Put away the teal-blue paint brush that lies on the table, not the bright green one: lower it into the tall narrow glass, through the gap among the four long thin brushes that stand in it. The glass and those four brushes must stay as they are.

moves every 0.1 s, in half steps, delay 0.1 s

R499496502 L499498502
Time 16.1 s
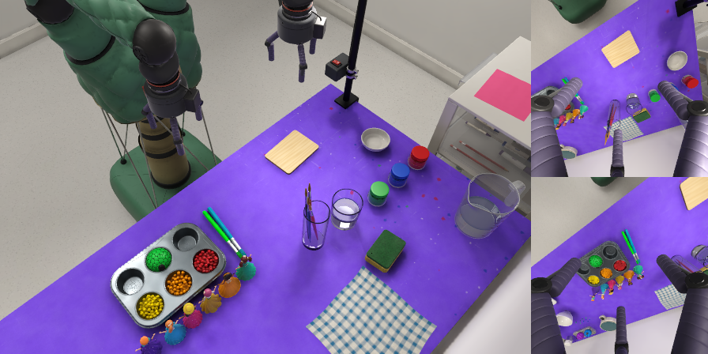C555 R451692415500600500573500568102e381601460 L515688464500600500573500568102e479601539

R493496498 L490504494498500499500
R485496490 L481514485497498497491
R470498475 L459534466492494494500
R456498460 L439554444487490491471
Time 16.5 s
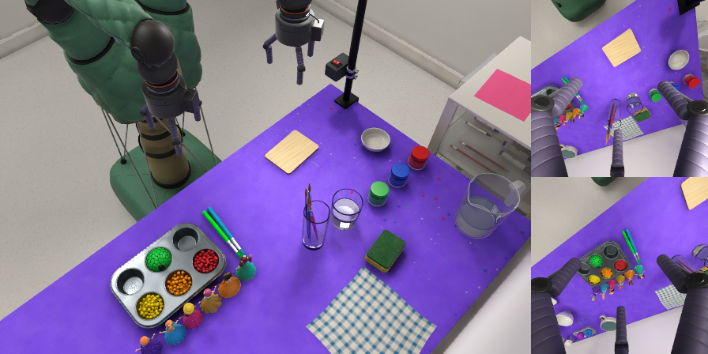C555 R449692413500600500573500568102e380601459 L513691461501600498572500569102e478601538

R444498449 L422574430480488487500
R439496444 L413582420474484482460
R445496453 L408586418468482482470
R457496464 L408588418464480481470
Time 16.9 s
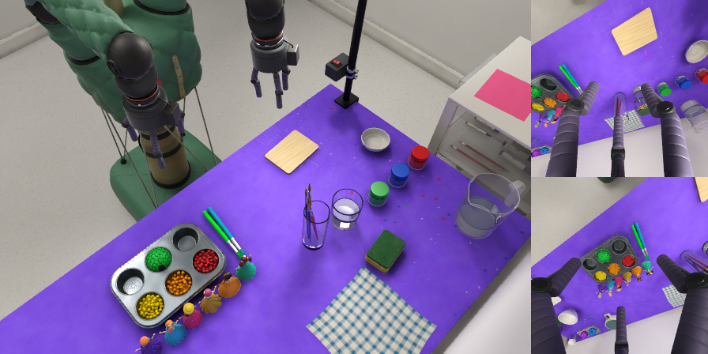C555 R439692404500600500573500568102e376602457 L499704448511598486566503575053e473603532

R473496478 L414586422464480481500
R487496491 L419582427464480483500
L422580430465482485497
L425582434463484485500
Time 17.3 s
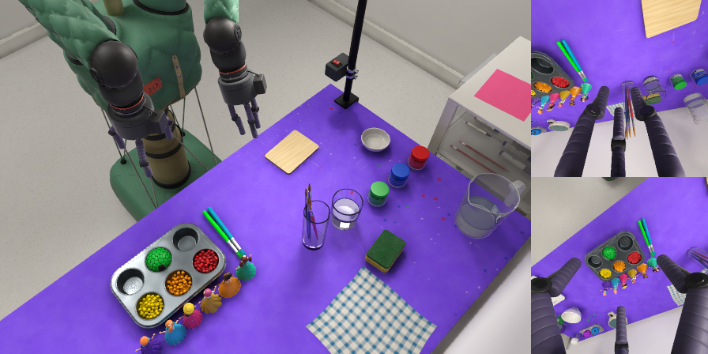C555 R436692401500600500573500568102e374602456 L486719435524592469558512581030e467608522

L426586436463484485500
L428596435463484487500
L430604434464486489500
L437614439466488491500
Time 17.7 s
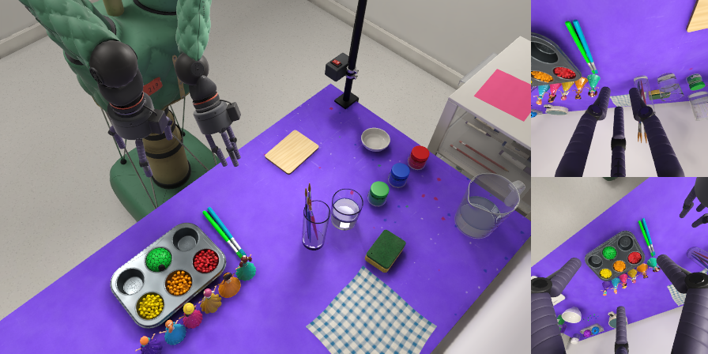C555 R436692401500600500573500568102e374602456 L473736423534582454551524582030e458624513

L448616446471490492500
L462612459478492494500
L475602472e476610459
L489580482e489582470
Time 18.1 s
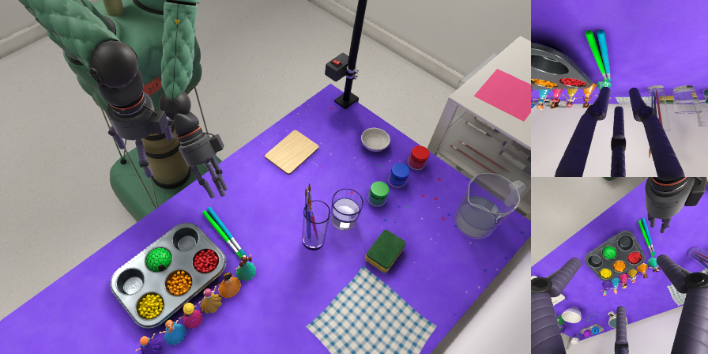C555 R436692401500600500573500568102e374602456 L465756415540574446548533581030e450644505

L498554492e498554480
L501528498498500499500e501532487
hold
hold
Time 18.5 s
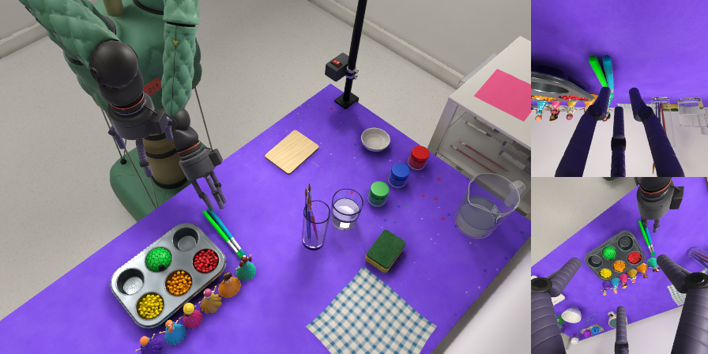C555 R436692401500600500573500568102e374602457 L465763414540573445548534581030e450651503

R499498502 L502496501
hold
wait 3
R500494506 L501494504
R500492506
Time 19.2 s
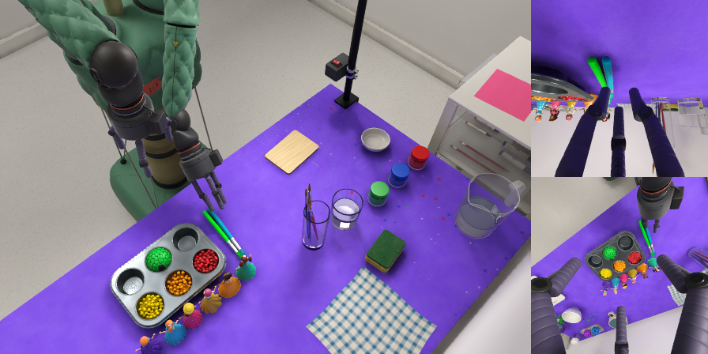C555 R436692401500600500573500568102e374602456 L465763414540573445548534581030e450651503

hold
L499494504
hold
hold
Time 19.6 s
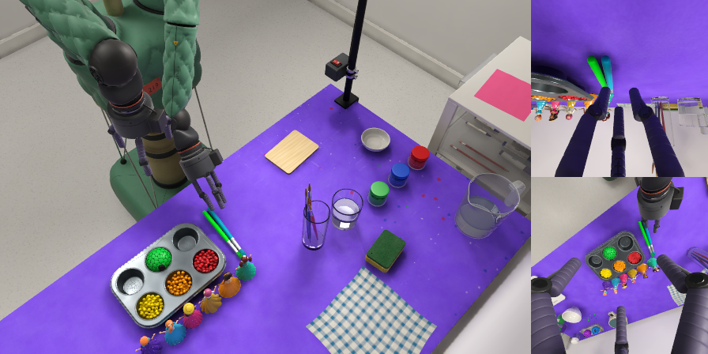C555 R436691401500600500573500568102e374602457 L465763414540573445548534581030e450651503

hold
L509510489
L519524478
L520532476
L515528481
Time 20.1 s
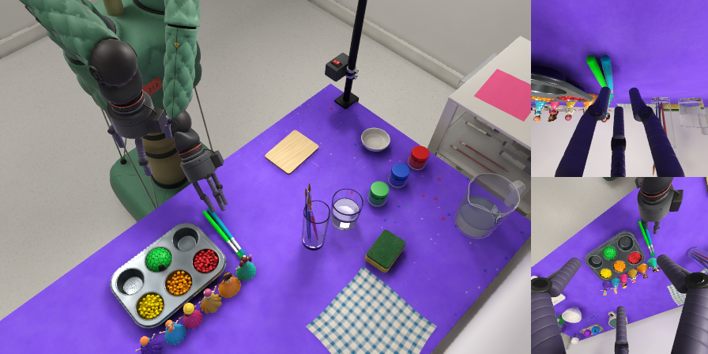C555 R436691401500600500573500568102e374602457 L467766412540573445548534581030e451655501

R501496504 L506516492
L499508502
L490506517
L484504525
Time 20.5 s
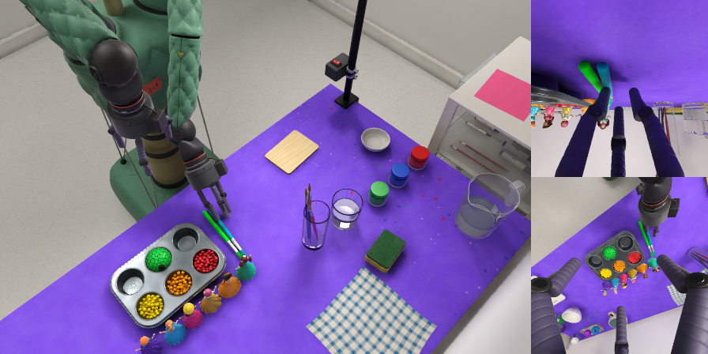C555 R436691401500600500573500568102e374601457 L468768409540573445548534581030e451657500

L478504533
L477504536
L477502536
L478502533
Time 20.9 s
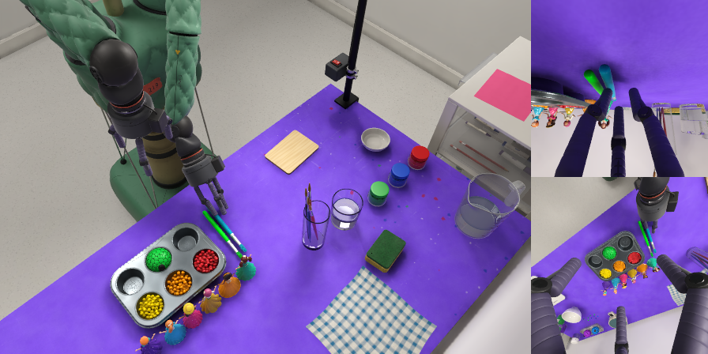C555 R436691401500600500573500568102e374602457 L465769414540573444548535580029e449656503

L484500525
hold
L494500510
hold
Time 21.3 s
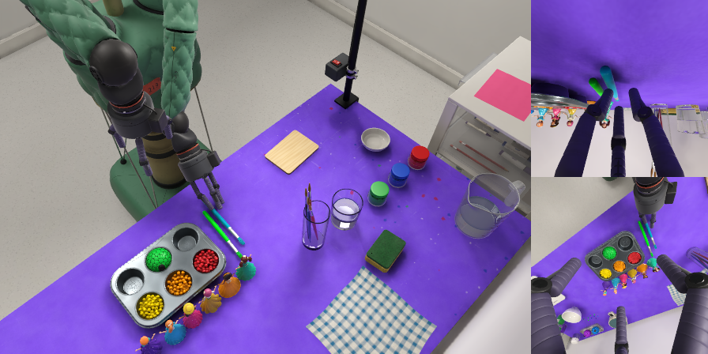C555 R436691401500600500573500568102e374602457 L463769417540573445548534581029e449655504

hold
hold
L497490505
L492480508
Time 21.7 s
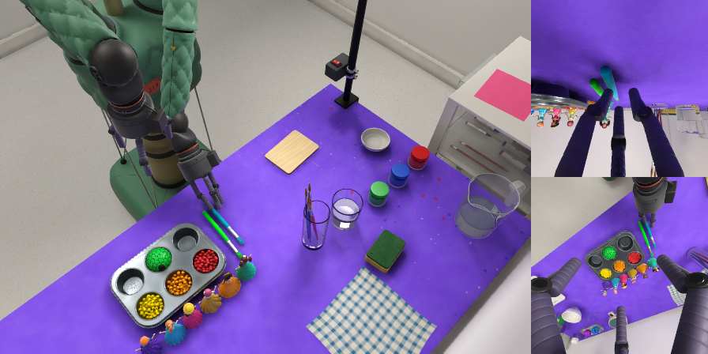C555 R436691401500600500573500568102e374602457 L463769417540573445548534581029e448655504

L474480518500492500500
L455488525500484500500
L455508525500484500500
L469524517
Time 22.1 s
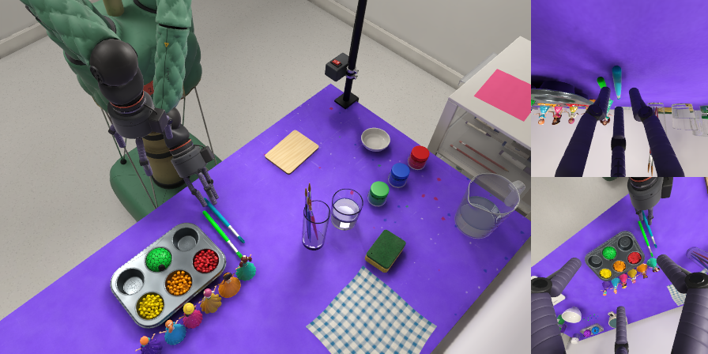C555 R436691401500600500573500568102e374602457 L457767420544573448543534584030e444653504

L488528508
L497524505500498500469
hold
hold
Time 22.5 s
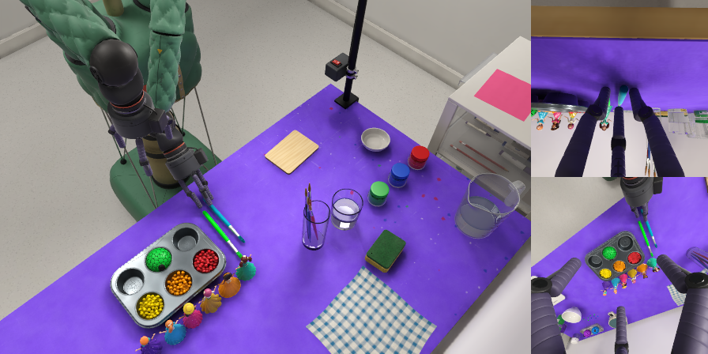C555 R436691401500600500573500568102e374602457 L455771421545573449541534584028e442656503

L501504502
hold
hold
L501496502
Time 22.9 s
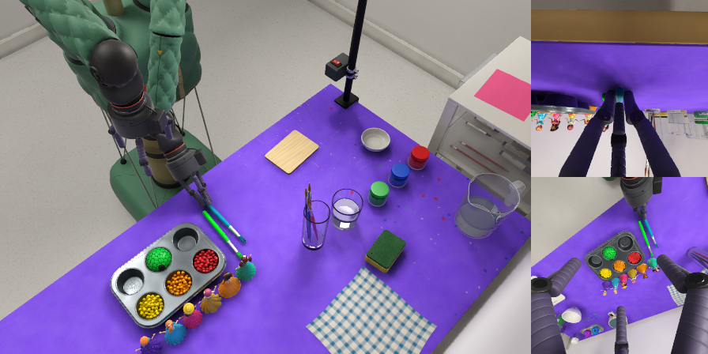C555 R436691401500600500573500568102e374602457 L455772421545573449541534585013e442656502

L501482502
L502462501
L506422498501502502500
L512388499500500506500e517410518
L522360496495490520500
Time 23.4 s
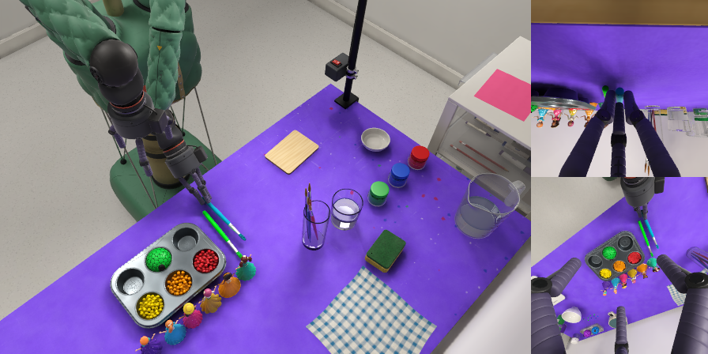C555 R436691401500600500573500568102e374602457 L456765421544574449542534584013e443648505

L531348498492476538500
L543344496490460553500
L553346498489450563500
L559358496489442565500
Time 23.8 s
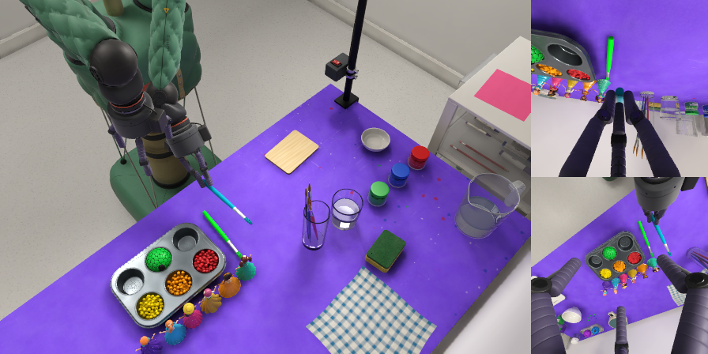C555 R436691401500600500573500568102e374602457 L461740420535580451520545587013e451627513

L563372497489436565500
L571382495489430563500
L578390495488426561500
L587394492488422560500
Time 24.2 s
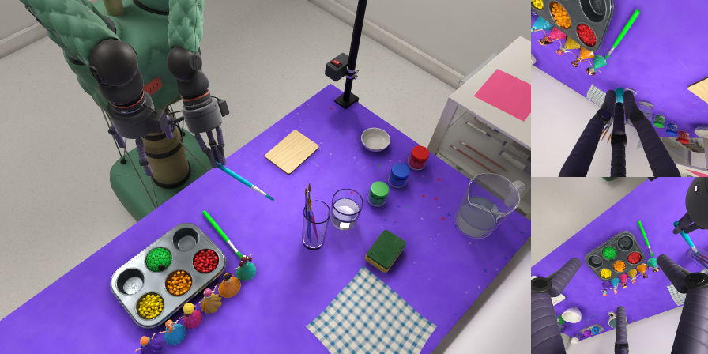C555 R436691401500600500573500568102e374602457 L472719419521587456469549582013e460614518

L592400493485422558500
L597406490483420557500
L601414489480420555500
L603418484476420556500
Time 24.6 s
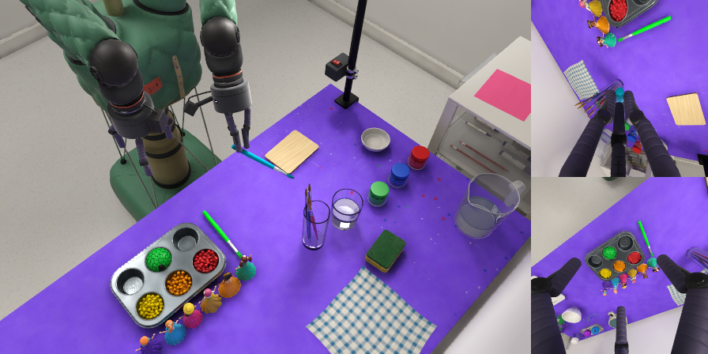C555 R436691401500600500573500568102e374602457 L488702417511589456422535552013e468610523

L607424481472424558500
L610426478467428559500
L613426475465432562500
L618424469464434564500
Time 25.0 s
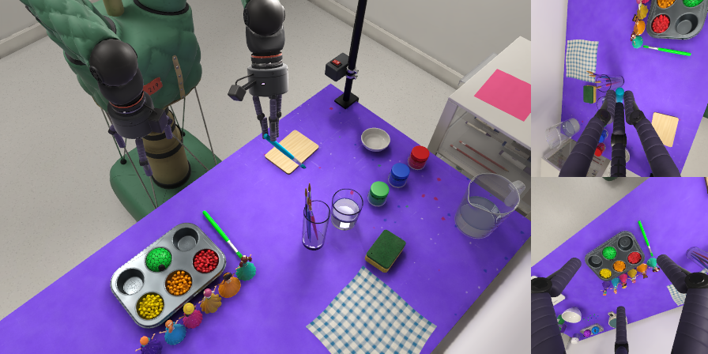C555 R436691401500600500573500568102e374601457 L506690413503583445401508507013e476612526

L621422464463440567500
L621422458464448566500
L612426454469458561500
L588438459477472546500
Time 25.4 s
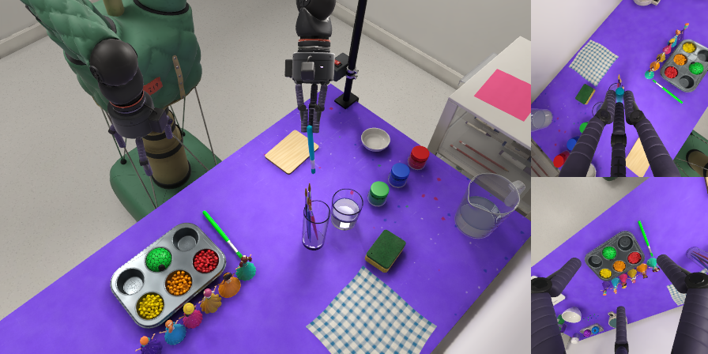C555 R436691401500600500573500568102e374601457 L527677406494570429409468475013e486621523

L560454469485482529500
L531472483494490514500
hold
hold
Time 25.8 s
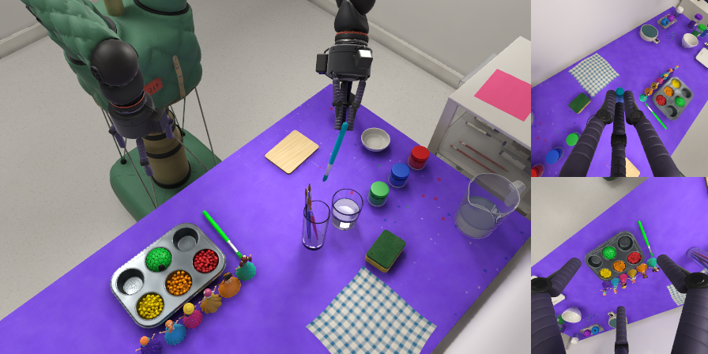C555 R436691401500600500573500568102e374601457 L537670401491563423419450469013e490628518

hold
hold
hold
hold
L495498504
